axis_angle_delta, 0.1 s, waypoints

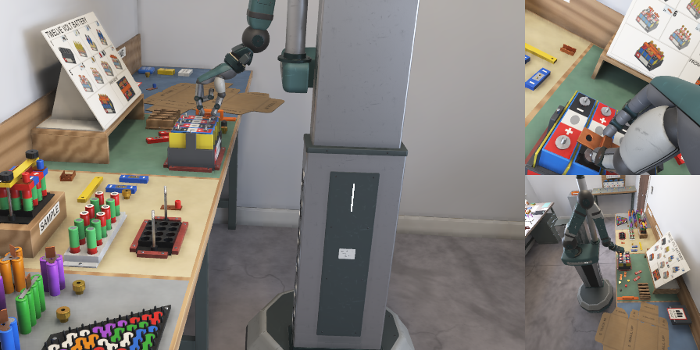R -38 403 968, -27 5 -96, 17 98 1, 7, tips 16 31 124, 16 62 125, 7 45 63. Base. Camera -1650 266 1431, 93 -1 -37, 0 -100 4

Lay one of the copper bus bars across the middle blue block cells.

position: 0.0 0.0 0.0; rotation: -0.98 0.19 0.11 0.3; gripper: 0.0; thumb: 0.1 0.6 -0.1; index: 0.1 -0.7 -0.2; middle: 0.0 0.0 0.0
base: 0.0 0.0 -1.6
